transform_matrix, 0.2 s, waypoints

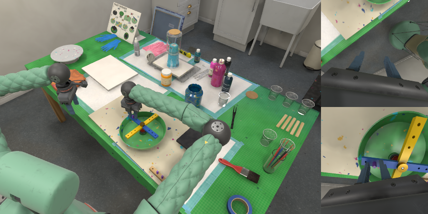R 702 80 130, 0 0 -100, 0 -100 0, 27. L 497 280 317, 0 -1 -100, -92 -39 0, 57. Base. Camera 8 -401 1061, 64 28 -72, 40 -92 0
right matrix: 1.000 0.005 -0.002 0.702 0.005 -1.000 -0.003 0.080 -0.002 0.003 -1.000 0.130; gripper: 0.027
left matrix: 0.393 -0.920 0.002 0.497 -0.920 -0.393 -0.006 0.280 0.006 0.001 -1.000 0.317; gripper: 0.057
base: 0.000 0.000 0.000

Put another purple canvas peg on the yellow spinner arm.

right matrix: 1.000 0.004 -0.003 0.702 0.004 -1.000 -0.004 0.079 -0.003 0.004 -1.000 0.130
left matrix: 0.393 -0.920 0.002 0.497 -0.920 -0.393 -0.004 0.280 0.005 0.000 -1.000 0.317
